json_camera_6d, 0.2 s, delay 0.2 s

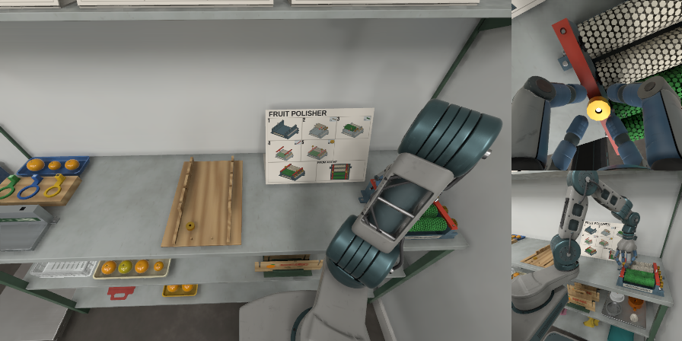R 456 96 763, 0 68 73, 41 67 -62, 42, tips 0 -30 156, 31 0 157, 0 31 157, -29 0 156. Base. Camera 719, 0 -68 -73
{"arm": {"position": [0.456, 0.096, 0.763], "rotation": [0.914, -0.300, 0.274, 0.406, 0.668, -0.623], "gripper": 0.042, "thumb": [0.000, -0.030, 0.156], "index": [0.031, 0.000, 0.157], "middle": [0.000, 0.031, 0.157], "ring": [-0.029, 0.000, 0.156]}, "base": [0.000, 0.000, 0.000]}

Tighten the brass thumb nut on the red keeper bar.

{"arm": {"position": [0.457, 0.097, 0.763], "rotation": [0.200, -0.720, 0.665, 0.980, 0.146, -0.136], "gripper": 0.044, "thumb": [0.000, -0.031, 0.157], "index": [0.032, 0.000, 0.158], "middle": [0.000, 0.031, 0.157], "ring": [-0.031, 0.000, 0.158]}, "base": [0.000, 0.000, 0.000]}
